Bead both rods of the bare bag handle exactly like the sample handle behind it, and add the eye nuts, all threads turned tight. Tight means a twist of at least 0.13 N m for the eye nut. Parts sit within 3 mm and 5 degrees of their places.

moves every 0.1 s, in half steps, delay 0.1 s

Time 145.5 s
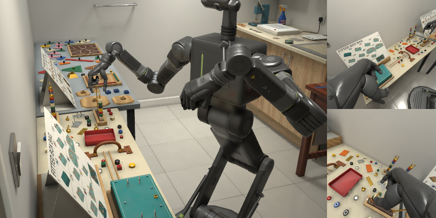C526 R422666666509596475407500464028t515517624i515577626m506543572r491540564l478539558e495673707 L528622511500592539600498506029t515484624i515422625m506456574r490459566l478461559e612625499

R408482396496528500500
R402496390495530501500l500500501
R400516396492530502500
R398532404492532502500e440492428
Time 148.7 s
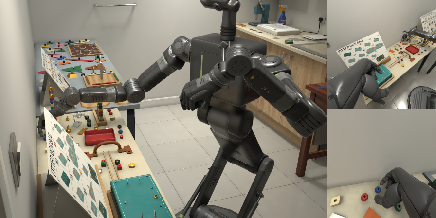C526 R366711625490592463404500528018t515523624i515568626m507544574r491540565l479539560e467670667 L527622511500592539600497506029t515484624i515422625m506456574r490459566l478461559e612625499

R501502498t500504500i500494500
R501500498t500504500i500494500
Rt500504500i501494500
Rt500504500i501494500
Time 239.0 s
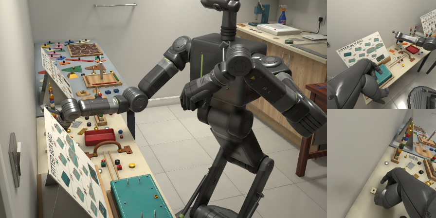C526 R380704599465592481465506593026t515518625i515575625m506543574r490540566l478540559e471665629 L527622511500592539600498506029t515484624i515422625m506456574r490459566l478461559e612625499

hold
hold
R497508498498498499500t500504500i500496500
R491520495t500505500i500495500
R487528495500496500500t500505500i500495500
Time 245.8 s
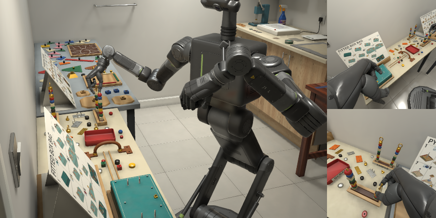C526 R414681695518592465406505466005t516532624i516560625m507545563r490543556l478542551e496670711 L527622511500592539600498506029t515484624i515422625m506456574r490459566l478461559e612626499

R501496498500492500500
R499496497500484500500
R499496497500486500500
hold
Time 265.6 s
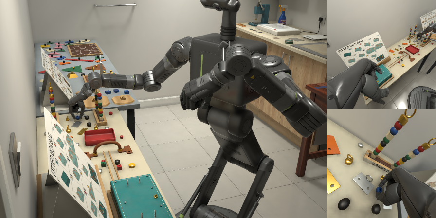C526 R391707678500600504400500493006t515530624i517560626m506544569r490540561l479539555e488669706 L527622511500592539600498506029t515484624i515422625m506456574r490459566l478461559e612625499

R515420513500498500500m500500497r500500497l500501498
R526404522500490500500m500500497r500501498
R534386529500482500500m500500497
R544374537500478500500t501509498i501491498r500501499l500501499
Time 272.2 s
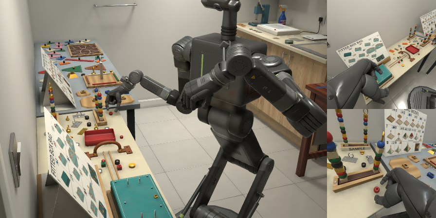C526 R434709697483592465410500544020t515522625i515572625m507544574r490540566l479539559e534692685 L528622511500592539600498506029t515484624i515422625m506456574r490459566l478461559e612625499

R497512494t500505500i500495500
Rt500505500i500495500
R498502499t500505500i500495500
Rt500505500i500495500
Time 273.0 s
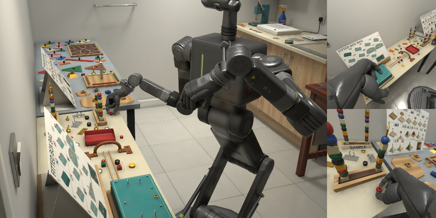C526 R433711696483592465410500544007t515531625i515563626m507544574r490540566l479539559e534693683 L528622511500592539600498506029t515484624i515422625m506456574r490459566l478461559e612625499

R503480506t501515495i502487496m500500497
R507462516m500500497r500500497l501501497
R506444517m500500497r500500497l501500497
R501432514500496500500t502513496i502487496m500500497r500500497l500500498
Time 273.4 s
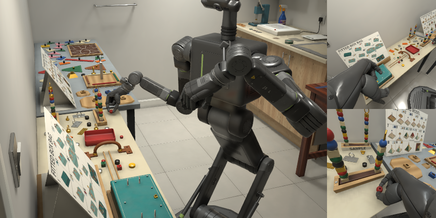C526 R434707698483592465410500544005t514533624i515562625m507544570r490540563l479539556e534692686 L528622511500592539600498506029t515484624i515422625m506456574r490459566l478461559e612625499

R493416508500480500500m500500497r500500497l500500498
R488402505500462500500
R483394502500450500500t503513496m500500497r500501497l500501498
R478386501500446500500
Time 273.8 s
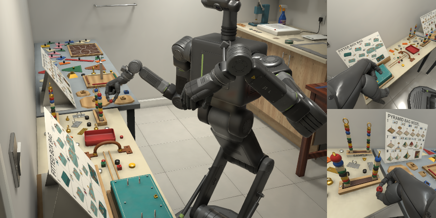C526 R433690699489592463404500528005t514533624i515562625m507544567r490540559l479540553e525686700 L528622511500592539600498506029t515484624i515422625m506456574r490459566l478461559e612625499

R470382499500444500500m500500497
R460390498500444500500r499501498l500501499
R437420498498448499500
R419454497498452499500m500501499l500501499
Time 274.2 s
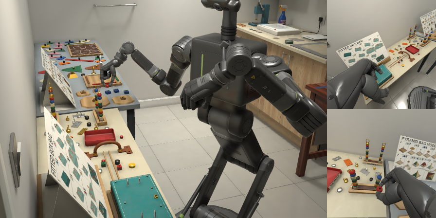C526 R428670699502592461400500495005t515533624i515562625m507544564r490541557l479540552e511675712 L528622512500592539600498506029t515484624i515422625m506456574r490459566l478461559e612625499

R423482497500462500500r500502499
R442494497502474501500
R469498498502488501500
R489498498
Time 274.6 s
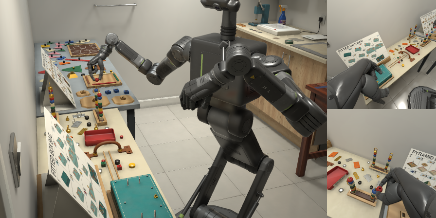C526 R415665699513592463405500468006t515533624i515562625m507545563r490543556l478541551e494663717 L527622512500592539600498506029t515484624i515422625m506456574r490459566l478461559e612625499

R501498498499500502500
hold
hold
R504500493
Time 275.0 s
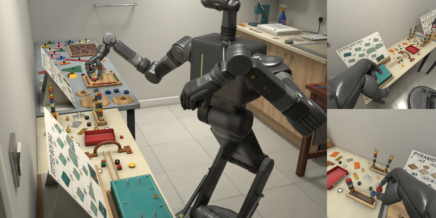C526 R413664699513592463406500466006t515533624i515562625m507545563r490543556l478541551e493662717 L528622511500592539600498506029t515484624i515422625m506456574r490459566l478461559e612625499

R505502487
R508504482501500503500
R508504482
R509506484
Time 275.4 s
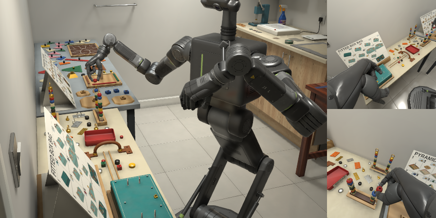C526 R414665697512592463406499466006t515533624i515562625m507545563r490543556l478541551e494663717 L527622512500592539600498506029t515484624i515422625m506456574r490459566l478461559e612625499

R506506490
R503508495
R501512498
R501514498
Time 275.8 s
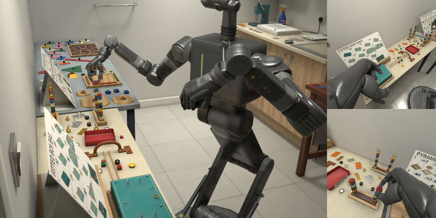C526 R415667695512592463406499467006t515533624i515562625m507545563r490543556l478541551e496665716 L527622511500592539600498506029t515484624i515422625m506456574r490459566l478461559e612625499

R501516498
R501520498
R501526498
R501520498
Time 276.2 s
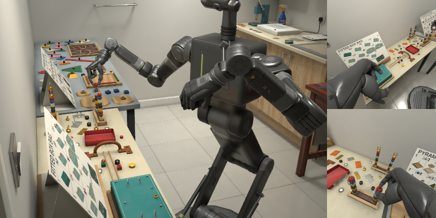C526 R415670695512592463406499467006t515533624i515562625m507545563r490543556l478541551e497666715 L527622511500592539600498506029t515484624i515422625m506456574r490459566l478461559e612625499

hold
R499498497
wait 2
R501498498t501506498i501493498
R501500498t499500500i500499500
Rt500499500i500501500
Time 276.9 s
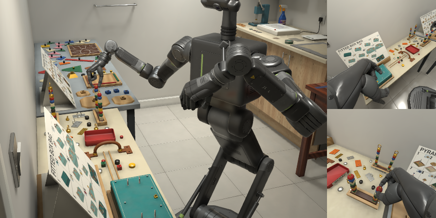C526 R415673695512592463406499467006t515532624i515562625m507545563r490543556l478541551e497668715 L527622511500592539600498506029t515484624i515422625m506456574r490459566l478461559e612625499

R501500498t500499500i500502500
R501500498t501498500i500502500
R501498498t501498500i500503500
R501478498t500491500i500508500m500498503r500498504l500500502
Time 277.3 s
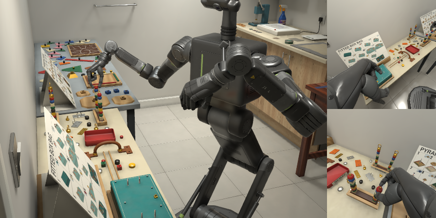C526 R415674695512592463406499467010t515530624i515565625m507545563r490543556l478541551e498668714 L527622511500592539600498506029t515484624i515422625m506456574r490459566l478461559e612625499

R501452498t500487500i500512500m500498507r500499503l500499503
R501436498m499499509r500498507l501498506
R501440498t500494500r500500504l500499503
R501460498m500501504r500500504
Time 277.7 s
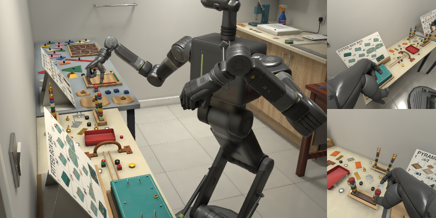C526 R415667695512592463406499467025t515519624i515576625m507543569r490542560l478540554e495665716 L527622512500592539600498506029t515484624i515422625m506456574r490459566l478461559e612625499

R501482498r500500502l500500502
Rm500500502r500500502
hold
Rr500499501l500500502
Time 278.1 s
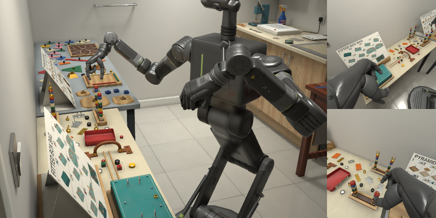C526 R415662695512592463406499467029t515516624i515577625m506544574r490541564l478540557e494663717 L527622511500592539600498506029t515484624i515422625m506456574r490459566l478461559e612625499

Rt500499500i500502500
Rt500493501i501509501m499501511
Rt500483501i504515501m499514534r500500501l501500500
Rt500477499i505523499m499544547l501500500
Rt500479498i505516499m500557537r500500501
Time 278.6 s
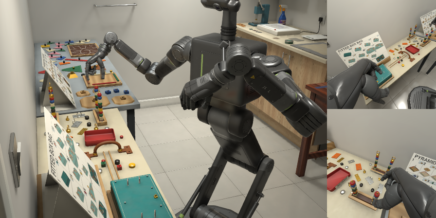C526 R415662695512592463406499467049t515505625i518589627m505549599r490541565l478540559e494663717 L527622511500592539600498506029t515484624i515422625m506456574r490459566l478461559e612625499

Ri505510499m501542516
Rt500494499i504505499m501523502
Ri502503499m501511499
hold
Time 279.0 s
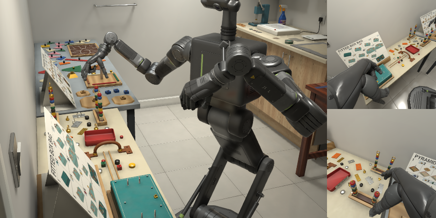C526 R415662695512592463406499467096t515488623i524605625m506603625r490540566l479540559e494663717 L527622511500592539600498506029t515484624i515422625m506456574r490459566l478461559e612625499

R496498491500504500500t500505501i500494501m500492500
R491500479503514499500t500510501i500489500m500488500
R484508460506526497500t500514501i500490500m500488500
R476520445512538495500t500513500m500489500
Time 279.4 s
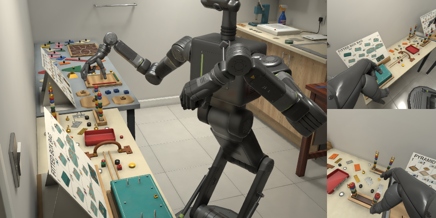C526 R414662693510593463404500472084t515495624i523594627m506596625r490540566l479540559e493663716 L527622512500592539600498506029t515484624i515422625m506456574r490459566l478461559e612625499

R471530435513548494500t500512500i500493499m500488500
R468538428516554493500t500512500i500489500m500488500
R468542428516556493500t500512500i500489500m500489500
R468546428515556495500t500504500i500490500m500495500
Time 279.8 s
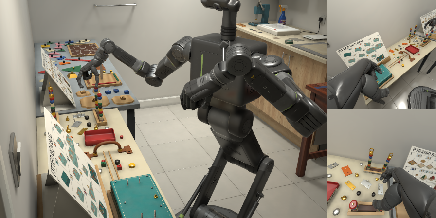C526 R407670679503596472401506509053t515513624i523582626m506580625r490540566l479540559e491665714 L527622511500592539600498506029t515484624i515422625m506456574r490459566l478461559e612625499

R469550429515558495500t500503500i500495500m500496500
R470552432515558495500t500502500i500496500
R469552434516558493500i500499500
R467554433514556492500t500507499i500496499m500496499r500500498l500500499
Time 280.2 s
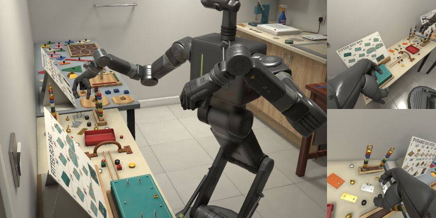C526 R401679668498598480410507543045t515516624i523576626m506576625r490540566l479540559e485664709 L527622511500592539600498506029t515484624i515422625m506456574r490459566l478461559e612625499

R467554433514556492500t500501500i500499500m500499500r500499500l500499501
R469556434516556493500r500500501
R471554435516556493500r500500501
R471550435515554495500m500501500
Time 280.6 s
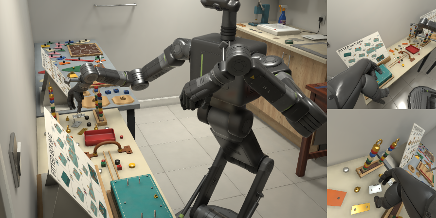C526 R394691655498600491433505574042t515518624i523575625m506575625r490540566l479539560e471664693 L527622511500592539600497506029t515484624i515422625m506456574r490459566l478461559e612625499

R475540444512546495500
R481530457511534497500
R491516476505520499500
R497508489
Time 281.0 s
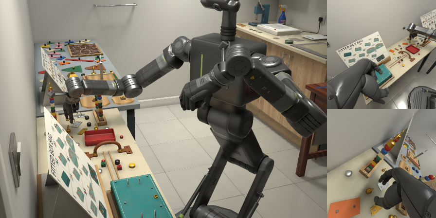C526 R389699645500600500459500591043t515518624i523575626m506576625r490540566l479539560e463664668 L527622511500592539600497506029t515484624i515422625m506456574r490459566l478461559e612625499

R500500500500502500500
hold
hold
hold
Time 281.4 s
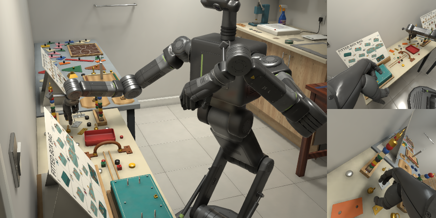C526 R389699645500600500460500591043t515518624i523575626m506576625r490540566l479539560e463664667 L527622511500592539600498506029t515484624i515422625m506456574r490459566l478461559e612625499

hold
R503498502
hold
hold
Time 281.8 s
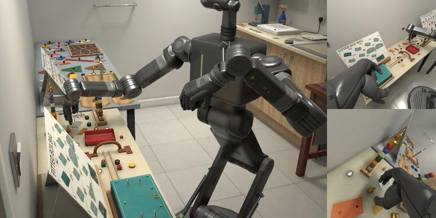C526 R389699645500600500459500591043t515518624i523575626m506576625r490540566l479539560e463664667 L527622511500592539600497506029t515484624i515422625m506456574r490459566l478461559e612625499

hold
R500514500t500503500i500497500m500498500
R497530498t500505500i500495500m500495500
R495544497t500505500i500495500
R493544496t500505500i500495500m500495500
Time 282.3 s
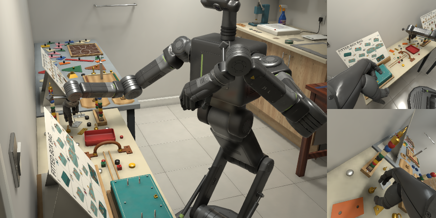C526 R389702645501600500459500591038t515520624i523573626m506574625r490540566l479539560e463665667 L527622511500592539600498506029t515484624i515422625m506456574r490459566l478461559e612625499

R495540497t500504500i500495500m500495500
R497528498t500504500i500495500m500495500
R498516499t500504500i500494500m500495500
R500508500t500505500i500494500m500495500
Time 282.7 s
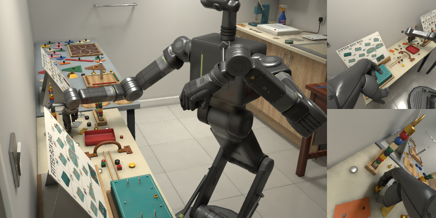C526 R387711644501600500460500591025t515526624i523566626m506566625r490540566l479539560e464666664 L527622511500592539600498506029t515484624i515422625m506456574r490459566l478461559e612625499

Rt500505500i500494500m500495500
R502500501t500505500i500494500m500495500
Rt499500500i500499500m500495500
Rt500502499i500498499m501500500
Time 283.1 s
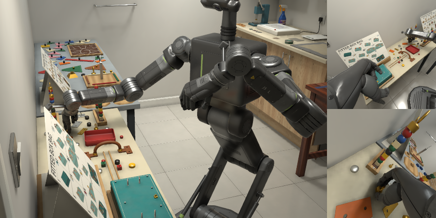C526 R387712644500600500459500591016t515529625i524560626m506561625r490540566l479539560e464666664 L527622511500592539600498506029t515484624i515422625m506456574r490459566l478461559e612625499

Rt501508498i499496499m500499499r500500499l500501499
R502494501t501513496i499494498m500497498r500500497l501500497
R505476503t501512497
R510454503i499493498m500495498r500500497l501501497
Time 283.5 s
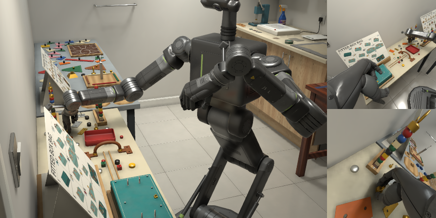C526 R387712644500600500459500591014t515531624i524560626m506561625r490540565l479539559e464666664 L527622511500592539600498506029t515484624i515422625m506456574r490459566l478461559e612625499

R516438493r500500497l501500497
R519434479500498500500r500500497l501500498
R519440463500488500500r500500497l500500498
R520452454500476500500
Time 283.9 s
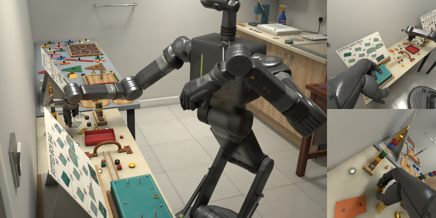C526 R390702642500600500459500591013t515531624i524559626m506560625r490540561l479539555e464665665 L527622511500592539600498506029t515484624i515422625m506456574r490459566l478461559e612625499

R520462445500460500500r500501497l500500498e499498509
R523464440500448500500e500498516
R523464437500440500500t502511497r500501498l500501498
R523464437498440499500
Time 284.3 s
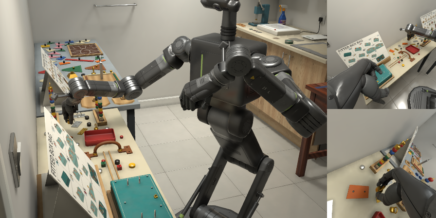C526 R394693630500600500434500576013t515531624i524559626m506560625r491541558l479539553e463665667 L527622511500592539600498506029t515484624i515422625m506456574r490459566l478461559e612625499

R521462436498438499500r499501499
R521462436500438500500
R522464434500438500500r499501499l500501499
R524464435497440501500m500495498r500501499
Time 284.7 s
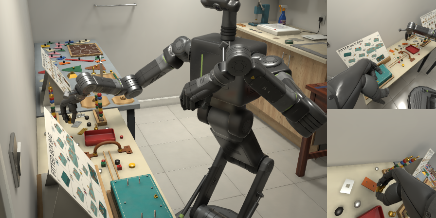C526 R398686617500600501409500542013t515531624i524559626m506560625r490542557l479541552e463664668 L527622511500592539600498506029t515484624i515422625m506456574r490459566l478461559e612625499

R523462437497440501500t502512497l500501499
R522462439500440500500r500501499
R522464439500440500500i498492497m499494497e485482498
R521464436498438499500t502513496e486480496
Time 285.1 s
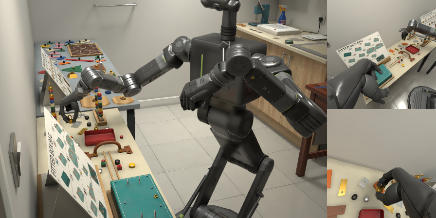C526 R402679605500600501400500502013t515531624i524559626m507560625r490543556l478542551e461661668 L527622511500592539600498506029t515484624i515422625m506456574r490459566l478461559e612625499

R523462437498438499500t502514496
R524460435498440499500
R524462435498438499500
R522464434497438501500
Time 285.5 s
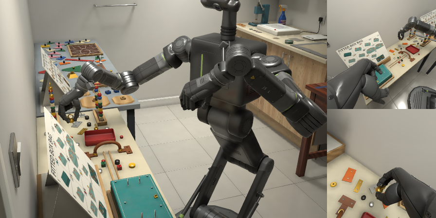C526 R406672592500600501408501461013t515531624i524559626m506560624r490543556l478542551e458658665 L527622511500592539600498506029t515484624i515422625m506456574r490459566l478461559e612625499

R521464436499438502500
R522464439500440500500
R522462439500440500500
R523462437498440499500
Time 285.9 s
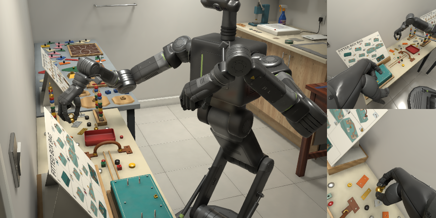C526 R410667580500600501428500430013t516531624i524559626m506560624r490543556l478542551e456654660 L527622511500592539600498506029t515484624i515422625m506456574r490459566l478461559e612625499

R522464439498442499500
R521466443498444499500
R516474456499456502500
R511480469499468502500
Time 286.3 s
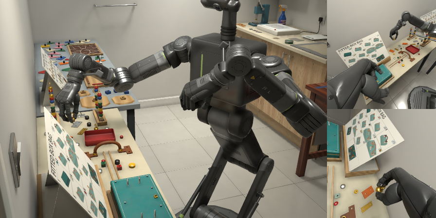C526 R414659567501600500465500406013t516531624i524559626m506560624r490543556l478542551e454647648 L527622511500592539600498506029t515484624i515422625m506456574r490459566l478461559e612625499

R506488485500484500500
hold
hold
hold
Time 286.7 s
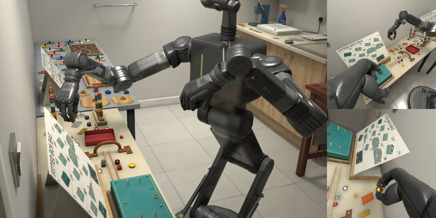C526 R415658563500600500475501403013t516531624i524559626m506560624r490543556l478542551e453646645 L527622511500592539600498506029t515484624i515422625m506456574r490459566l478461559e612625499

hold
hold
hold
R501498503
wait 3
B500500497
B499500488
B497501474
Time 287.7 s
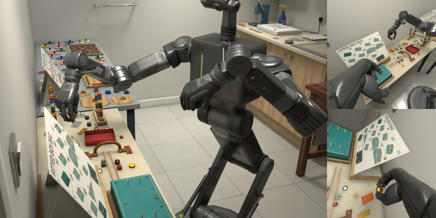C526 R415658564500600500475500403013t516531624i524559626m506560624r490543556l478542551e453646646 L527622511500592539600498506029t515484624i515422625m506456574r490459566l478461559e612625499

B495501460
B494501448
Rt501514496i499491497m500495499 B493501438
B492502429
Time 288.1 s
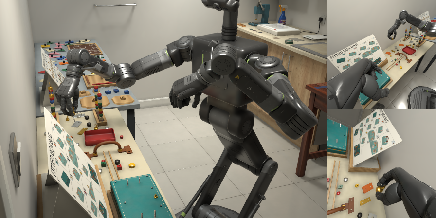C526 R411658584500600500463500407013t515531624i524559626m506560624r490543556l478542551e460646664 L516622518505592539600498493029t515484624i515422625m506456574r490459566l478461559e596625495

B491502423
B490502420
B490502421
B491502423
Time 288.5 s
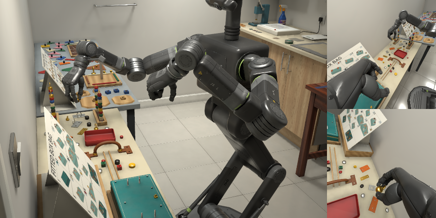C526 R409658617500600500446500416012t515532624i525559626m506560625r490543556l478542551e471646683 L499622532512592537597497474029t515484624i515422625m506456574r490459566l478461559e577625494

B492502427
B493501433
B493501443
R502496501 B495501455
